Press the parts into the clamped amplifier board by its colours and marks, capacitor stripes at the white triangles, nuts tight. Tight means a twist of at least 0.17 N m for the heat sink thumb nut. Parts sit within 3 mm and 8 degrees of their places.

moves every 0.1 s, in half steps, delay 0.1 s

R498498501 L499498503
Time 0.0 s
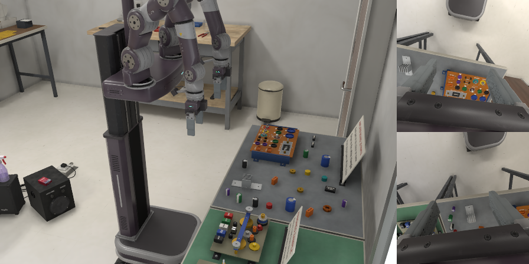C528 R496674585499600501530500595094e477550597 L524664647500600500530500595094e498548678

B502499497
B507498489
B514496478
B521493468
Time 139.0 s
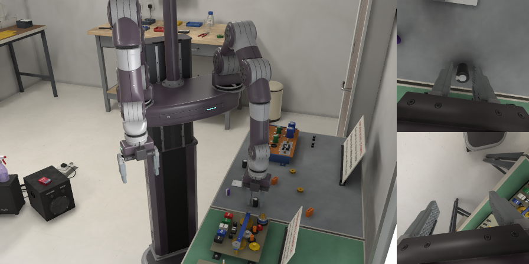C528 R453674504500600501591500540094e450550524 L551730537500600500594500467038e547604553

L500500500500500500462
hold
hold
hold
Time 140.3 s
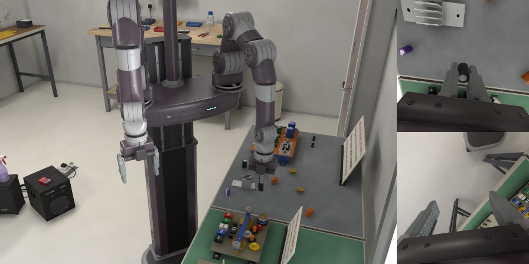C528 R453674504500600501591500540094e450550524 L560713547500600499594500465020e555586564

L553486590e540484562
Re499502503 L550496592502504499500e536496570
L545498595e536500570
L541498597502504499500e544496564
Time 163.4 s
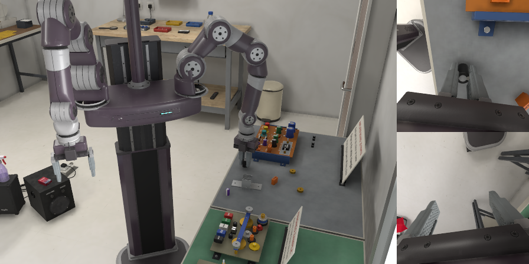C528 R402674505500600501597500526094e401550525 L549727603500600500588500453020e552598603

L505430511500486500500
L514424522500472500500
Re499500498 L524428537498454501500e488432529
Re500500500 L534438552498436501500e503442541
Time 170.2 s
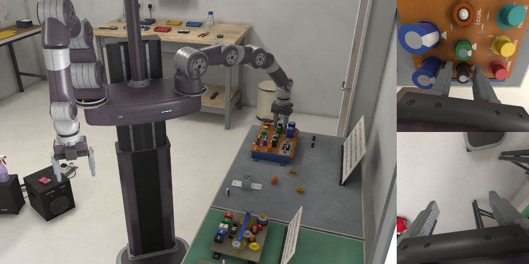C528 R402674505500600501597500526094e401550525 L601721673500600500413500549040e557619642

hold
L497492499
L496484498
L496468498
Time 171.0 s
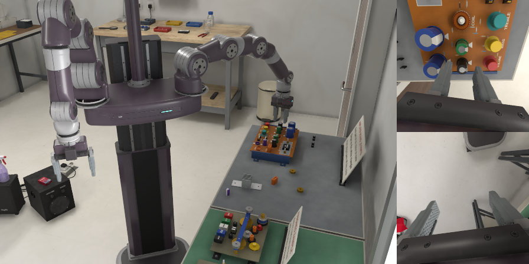C528 R402674505500600501597500526094e401550525 L599709670501600500415501553040e557603642

L464480430499524503500
L457492416499530503500
L455496408500532500500
L453498404500534500500
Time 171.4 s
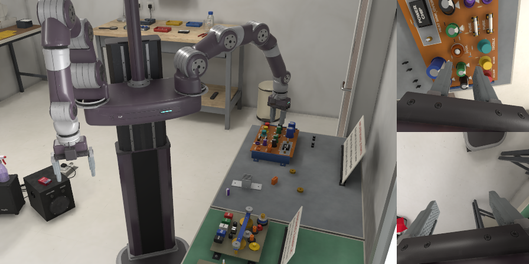C528 R402674505500600501597500526094e401550525 L591707653500600501428500569040e558590634

L451498406498534501500
L451500406498534501500
L451500406498534501500
L451502406498534501500
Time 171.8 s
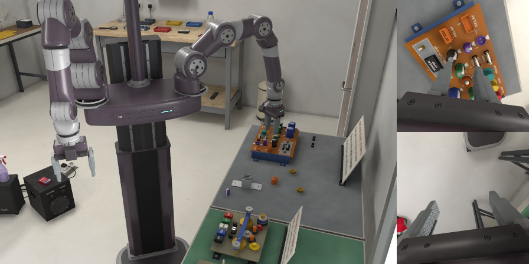C528 R402674505500600501597500526094e401550525 L580707633500600501448500585040e558583624

L454504406498534501500
L454508406498534501500
L451510406498534501500
L451512406500534500500
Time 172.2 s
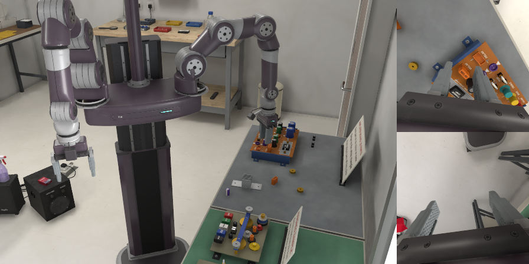C528 R402674505500600501597500526094e401550525 L570708612500600500472500596040e560581611

L452514407500534500500
L452516407500534500500
L454518406498534501500
L454516406498534501500
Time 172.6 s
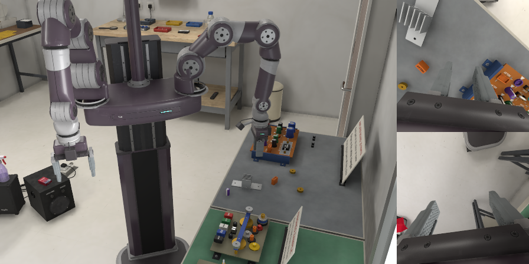C528 R402674505500600501597500526094e401550525 L559712592500600501497499600040e561584592

L452514407497534499500
L456512414497530499500
L462510427497526499500
L471506445498520501500
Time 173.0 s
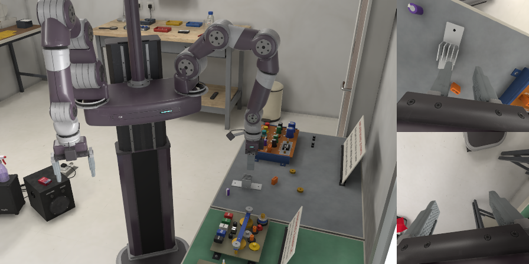C528 R402674505500600501597500526094e401550525 L550714573501600501520499598040e556587571

L483504466498514501500
L491502482
hold
hold
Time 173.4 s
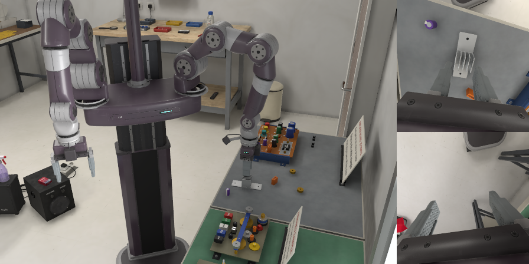C528 R402674505500600501597500526094e401550525 L547715568500600500526500597040e554588565

hold
hold
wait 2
L500500504
hold
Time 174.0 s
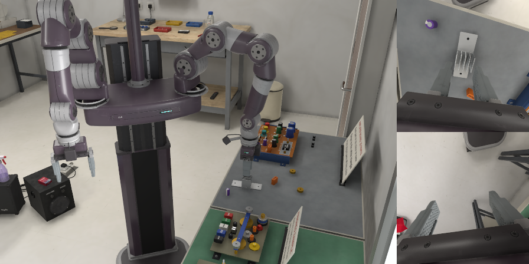C528 R402674505500600501597500526094e401550525 L547715568500600500526500597040e554588566

hold
hold
L497500502500502500516
L498502504
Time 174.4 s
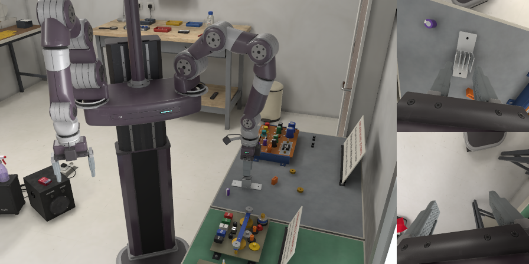C528 R402674505500600501597500526094e401550525 L547715568500600500526500597043e554588566

L499506503
L499510503
L499522503
L498534501
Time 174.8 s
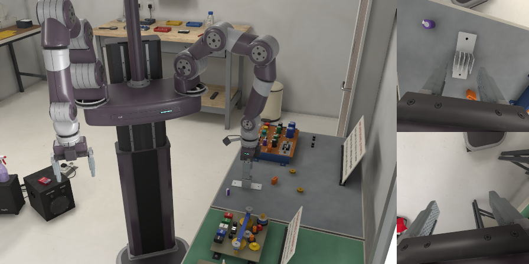C528 R402674505500600501597500526094e401550525 L547718569500600500527500596056e555591566

L498538501
L498534501
L498522501
L498512501
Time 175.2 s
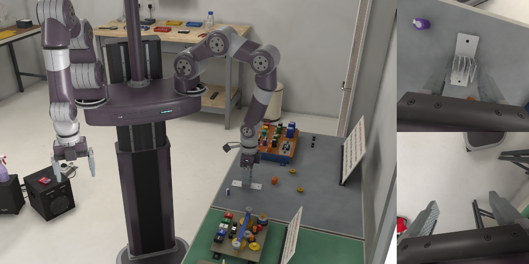C528 R402674505500600501597500526094e401550525 L547726569500600500527500596056e556599565

hold
hold
hold
L498498501499500498460
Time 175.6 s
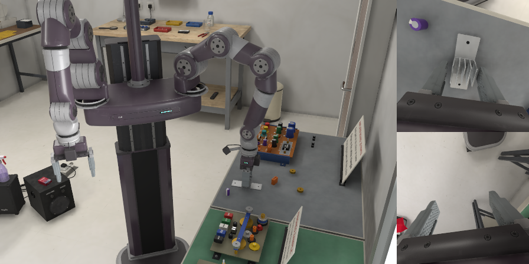C528 R402674505500600501597500526094e401550525 L547727569500600500527500596056e556600565

L498498501500500500460
L499498503500500500461
hold
L498494501
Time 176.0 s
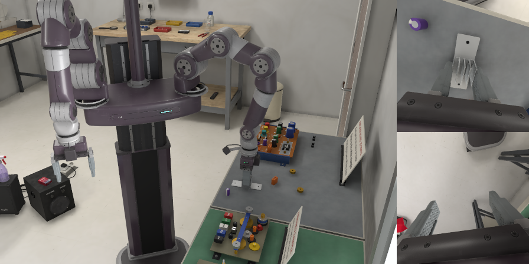C528 R402674505500600501597500526094e401550525 L547727569500600500527500596039e556600565

L498484501
L497468502
L499452503
L505438511500494500500
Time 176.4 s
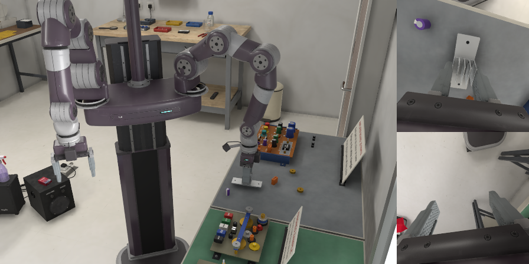C528 R402674505500600501597500526094e401550525 L547721569500600500527500596039e555593566

L514432522500486500500
L528432536500474500500
L543434551500464500500
L552444566501454502500
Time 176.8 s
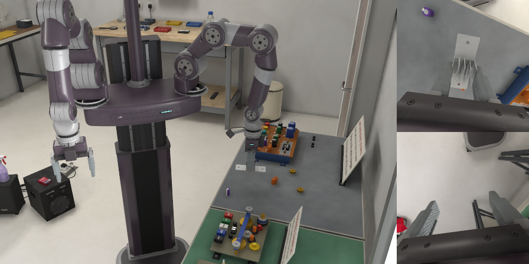C528 R402674505500600501597500526094e401550525 L554706576501600499509501600039e555578577

L559460574501448502500
L563476576502446499500
L565490575502444499500
L565498575500444500500
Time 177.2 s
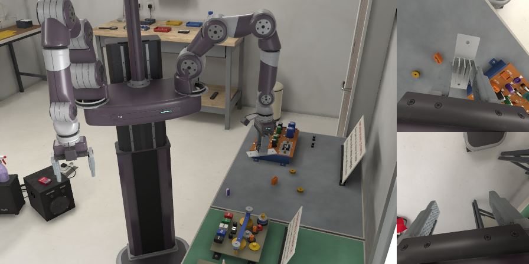C528 R402674505500600501597500526094e401550525 L568700592500600500469500595039e557573593

L564500578500444500500
L564498580502444499500
L565498579502446499500
L564504578502446499500
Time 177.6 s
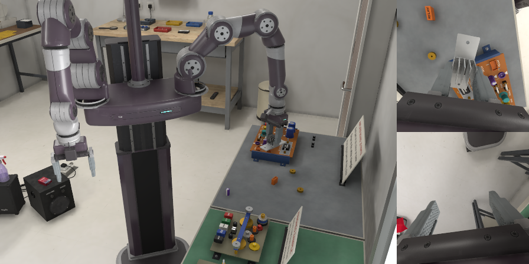C528 R402674505500600501597500526094e401550525 L582700608499600500433500574039e560576606

L564512578502444499500
L558524572502448499500
L552534562502456499500
L539532546502466496500
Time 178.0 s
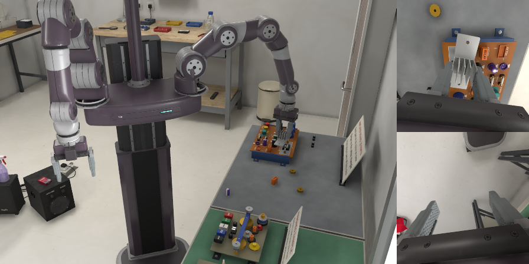C528 R402674505500600501597500526094e401550525 L596706623499600500410499543039e564586616

L525522531502478496500
L511512517502488499500
L502504506500496500500
hold
